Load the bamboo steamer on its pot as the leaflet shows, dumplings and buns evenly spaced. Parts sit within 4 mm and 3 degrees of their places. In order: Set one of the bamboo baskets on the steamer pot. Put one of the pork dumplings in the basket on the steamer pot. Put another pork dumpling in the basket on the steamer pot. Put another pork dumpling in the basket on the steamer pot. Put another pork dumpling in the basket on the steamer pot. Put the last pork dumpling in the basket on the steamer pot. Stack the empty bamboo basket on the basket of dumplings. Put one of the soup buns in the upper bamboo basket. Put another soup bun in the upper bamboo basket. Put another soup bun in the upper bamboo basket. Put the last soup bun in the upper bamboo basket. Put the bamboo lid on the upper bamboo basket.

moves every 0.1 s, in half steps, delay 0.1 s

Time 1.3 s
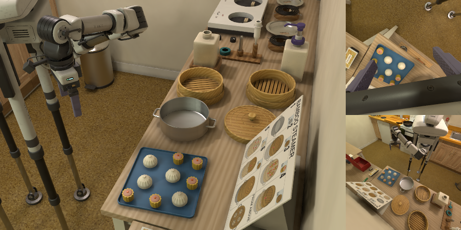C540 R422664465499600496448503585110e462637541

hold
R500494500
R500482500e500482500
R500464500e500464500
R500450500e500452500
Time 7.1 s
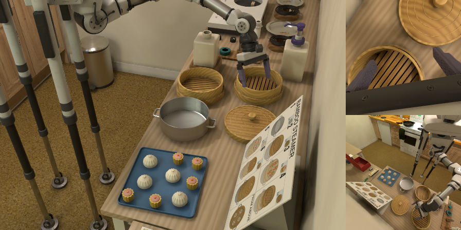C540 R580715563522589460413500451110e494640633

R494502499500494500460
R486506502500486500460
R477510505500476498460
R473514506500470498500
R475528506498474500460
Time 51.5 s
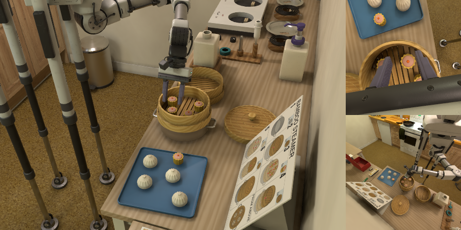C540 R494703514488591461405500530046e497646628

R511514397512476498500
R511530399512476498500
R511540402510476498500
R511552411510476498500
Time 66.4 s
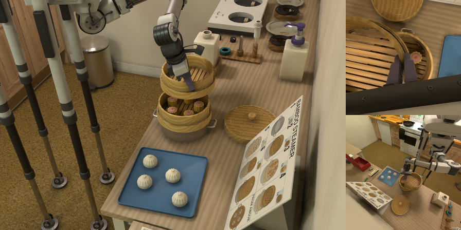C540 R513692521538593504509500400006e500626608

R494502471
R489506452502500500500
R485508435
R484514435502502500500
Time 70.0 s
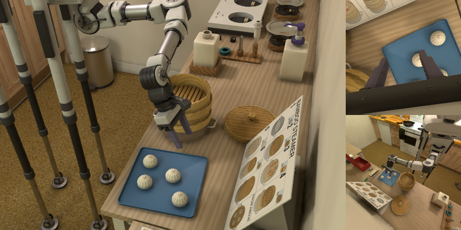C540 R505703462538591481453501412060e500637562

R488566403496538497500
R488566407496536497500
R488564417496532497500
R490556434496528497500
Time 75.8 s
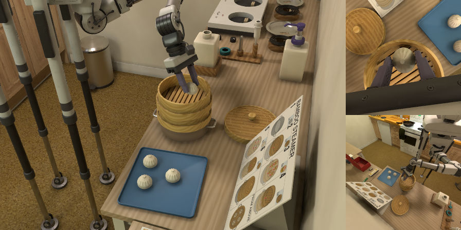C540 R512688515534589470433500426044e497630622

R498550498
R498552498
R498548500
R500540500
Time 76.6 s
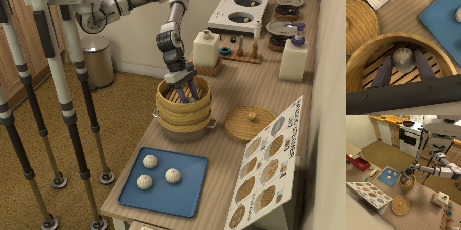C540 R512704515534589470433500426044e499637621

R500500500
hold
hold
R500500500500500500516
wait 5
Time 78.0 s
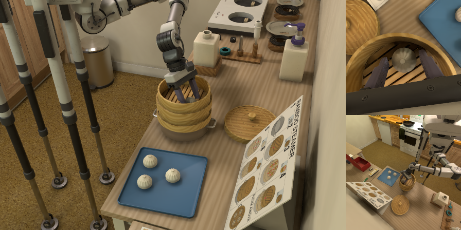C540 R512702515533589470433500426060e499637621

R499414494
R491420464
R480442432502498500500
R472478405502498502500
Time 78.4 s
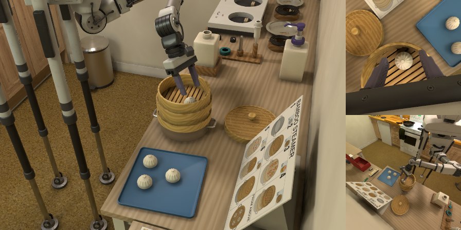C540 R511686511533589470433500426060e498630620

R469508396502496502500
R469530396
R468540400500498500500
R470550404500498500500
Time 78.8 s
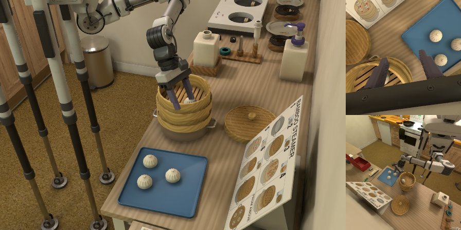C540 R505688490533590472435500424060e502628597

R472556407500498500500
R473564413500498500500
R474572417500498500500
R477582426500498502500
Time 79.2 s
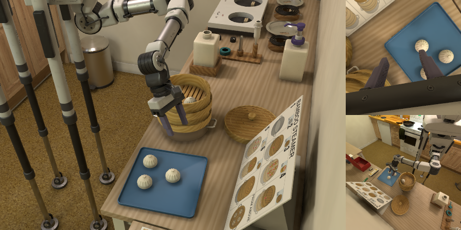C540 R499700472533590473436501423060e502633576

R479588436
R485586453
R490578470500500500500
R496560485
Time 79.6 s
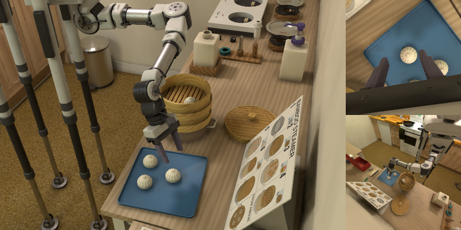C540 R496715460532591474437500423060e500644561

R499542494
R500522498
hold
hold
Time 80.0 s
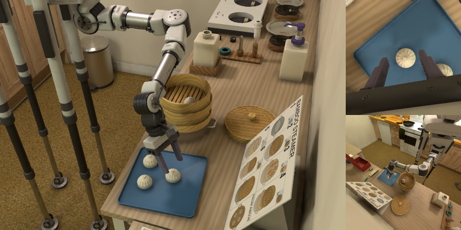C540 R496725458533591474437500423060e500649557

hold
R500516500
R500534500e497510491
R498548500
R500546500
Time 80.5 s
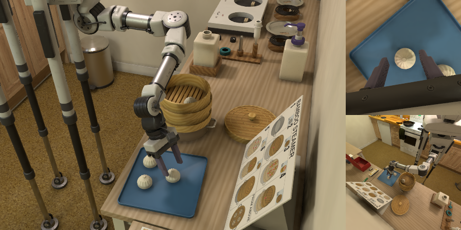C540 R496729458532591474437500423060e500651557

R500540502
R500528502
R500514500
hold
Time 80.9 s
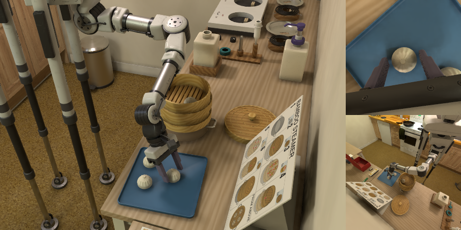C540 R496736458533591474437500423060e499654556

hold
hold
R500500500500500500483
hold
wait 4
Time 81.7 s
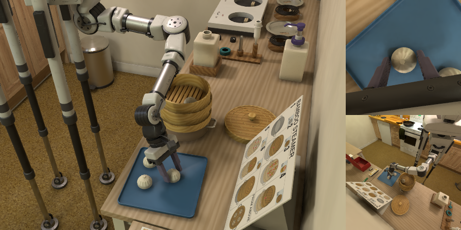C540 R496736458533591473437500423049e499655556

hold
hold
hold
hold
R500482500
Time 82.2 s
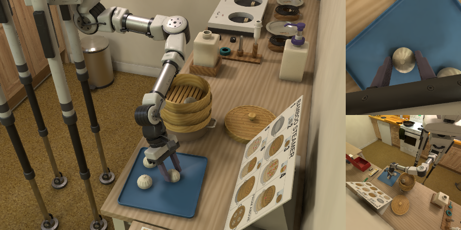C540 R496736458533591473437500423044e499655556

R500460500
R501428504500498500500
R503406509500496500500
R508392517500494500500
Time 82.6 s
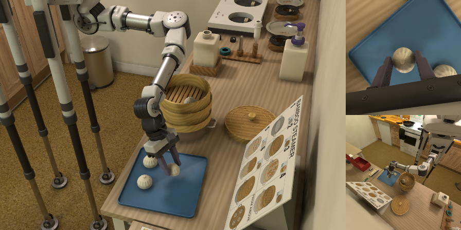C540 R496726459533591474437500422044e499651557

R510392528500490500500
R516396545500486500500
R518402557500480500500
R524412570502476500500
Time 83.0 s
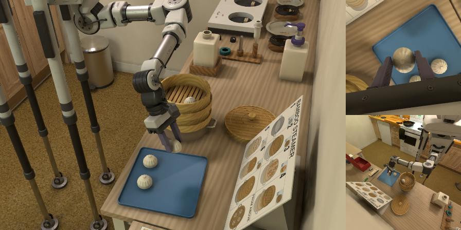C540 R498705466535591476443500418044e501639564

R526422581502472500500
R531434592500470500500
R532446600500466500500
R533460606500464500500e506492584
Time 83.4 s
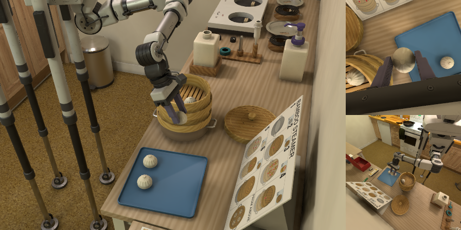C540 R503690482539591483460500408044e501629577

R534470610502462500500e506504584
R538480613502462500500
R537488615502462500500
R535496615500462500500
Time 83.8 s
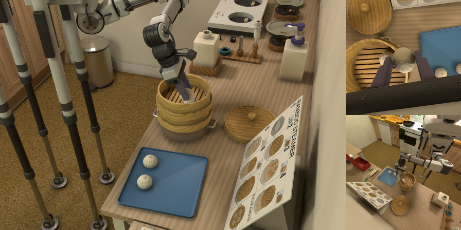C540 R509684505542591494485500401044e502627594

R534504612500462500500
R529510601500466500500
R525516587502470500500
R517518561502480500500
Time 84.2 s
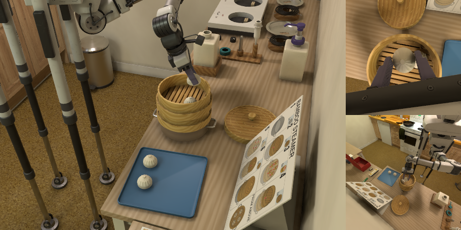C540 R515685527542591504510500400044e498625612

R511518536502488500500
R506512517500494500500
hold
hold
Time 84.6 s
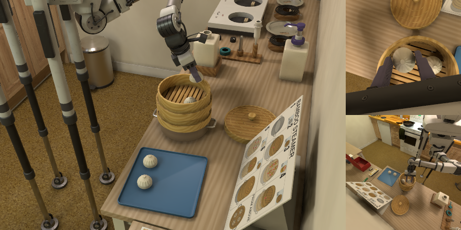C540 R518688534541591508518500402044e497626618

hold
R500516498
R502534498
R502548498
R500552500
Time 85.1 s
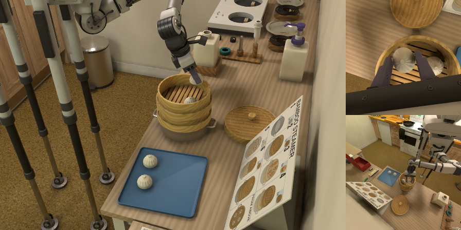C540 R518691533541591508518500402044e498627618

R498548500
R498542500
R500532500
R500522500
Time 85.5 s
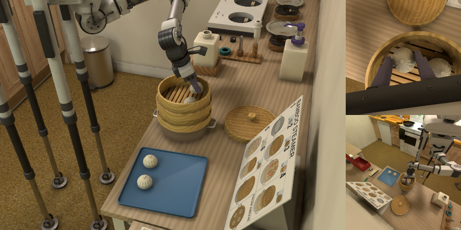C540 R518701533541591508518500402044e499632617

R500512500
hold
hold
hold
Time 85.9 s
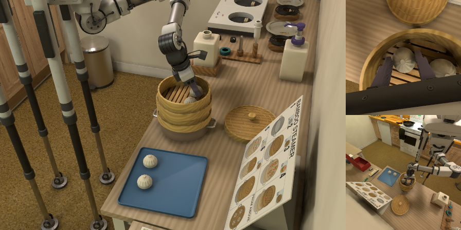C540 R518704533541591508518500402044e500634617

R500500500500500500516
hold
hold
hold
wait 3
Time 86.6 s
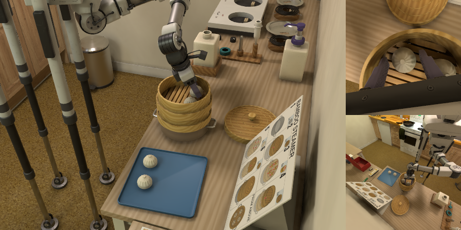C540 R518704533541591508518500402060e500634616

hold
R500480500
R500458500
R499428496
R494412489500506500500
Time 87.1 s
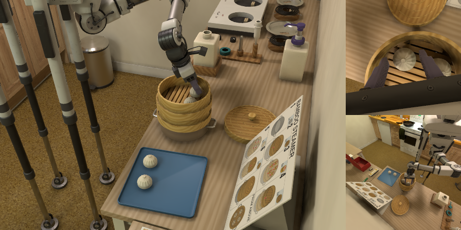C540 R518699533541591508518500402060e499632617

R477424464500518502500
R458452441499530504500
R447480425501538506500
R445492425501540506500
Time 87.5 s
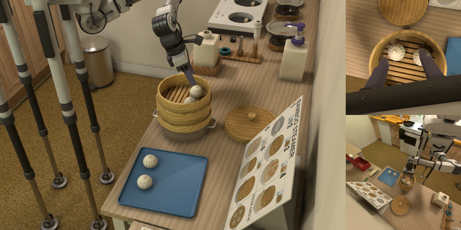C540 R512685525540591502504500400060e498625614

R445502425501540506500
R445506425499540504500
R445512425499540504500e515520444
R445516425501540504500e513524437
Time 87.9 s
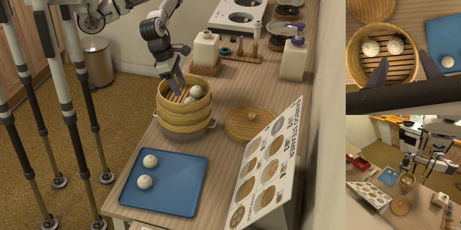C540 R501686510536593492476501403060e501626603

R445522425501540506500
R444528427501540504500
R444534429501538504500
R442542427503538505500
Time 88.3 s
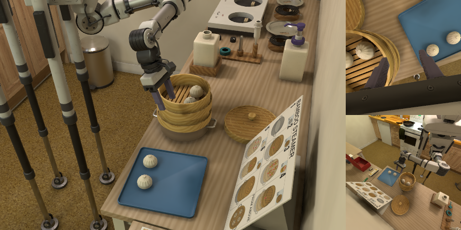C540 R491690496530594484453501412060e503631590

R444554427503538505500
R446568431503538505500
R454584443501534504500
R464596454502526502500
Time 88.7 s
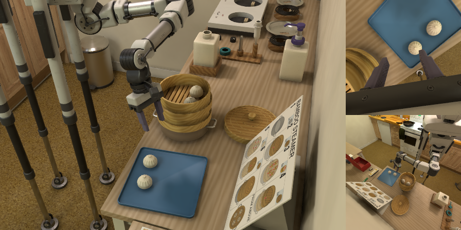C540 R479702480522595479429501430060e503637575

R478598472500516500500
R490588486
R496566497
R500544500
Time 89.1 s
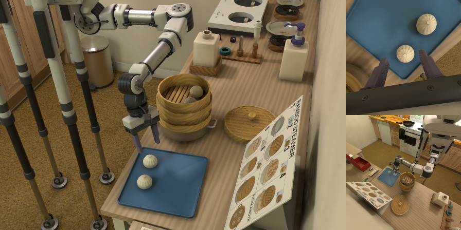C540 R475721475519596478422501437060e503648567

R500522500
hold
hold
hold
R502518502
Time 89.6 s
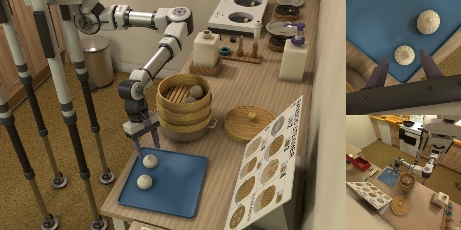C540 R475725475519596478423501437060e503651567

R502536502
R500548502
R500546498500500502500
R498538500
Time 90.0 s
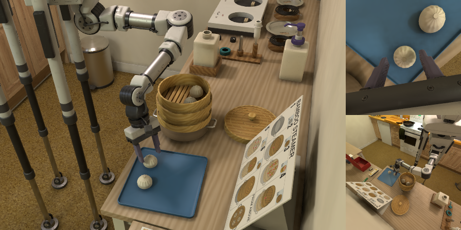C540 R475732475519596478423501437060e503654566

R500528500
hold
R500506500
hold
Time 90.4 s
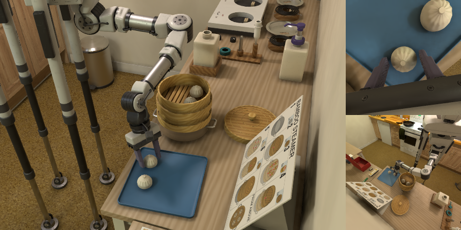C540 R475737475518596478423500437060e503658566

hold
R500500500500500500483
hold
hold
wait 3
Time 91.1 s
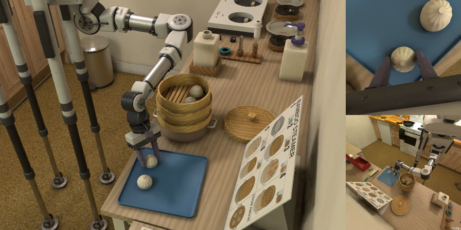C540 R475737475518596478423500437048e503658566

hold
hold
hold
R500482500
R500462500
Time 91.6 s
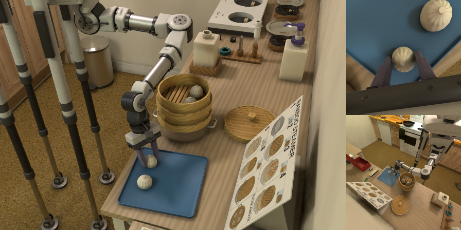C540 R475737475518596478423500437044e503658566

R500432500
R502412502
R505396509500502500500
R508394517
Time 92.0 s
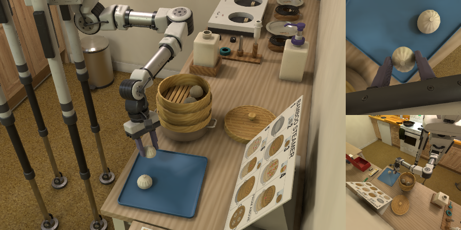C540 R475722475518596477423500437044e503651567

R512396530500504500500
R516400541
R522410554500506500500
R528420567502506500500
